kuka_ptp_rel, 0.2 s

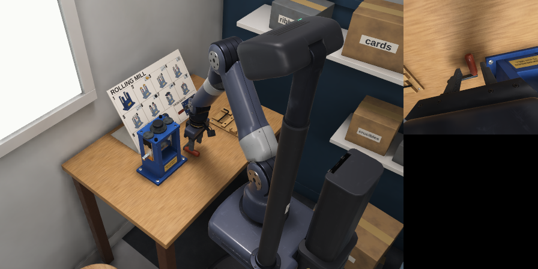R joints 15 48 97 5 30 -30, 486 -107 67, 10 2 -99, -17 99 0, 45. Torso joints 540. Base. Camera -315 681 1171, 51 -52 -68, -72 -69 0

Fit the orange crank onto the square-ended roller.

PTP_REL {A1 0.06, A2 0.75, A3 -0.11, A4 0.12, A5 -0.63, A6 -0.19}
